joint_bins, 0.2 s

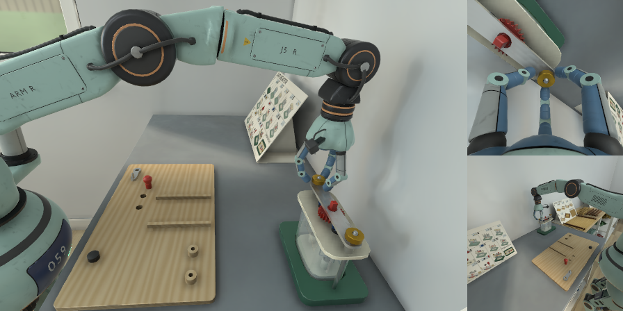R joints -3 57 36 0 81 -101, 687 36 175, 1 0 -100, -24 97 0, 37, tips 0 -27 147, 23 13 147, -23 13 147. Torso joints 313. Base. Camera 439 -411 492, 9 86 -49, 100 -8 4

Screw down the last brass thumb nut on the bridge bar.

129 129 127 129 129 43 66 128 128 128 128 128 128 128 128 128 128 128 128 128
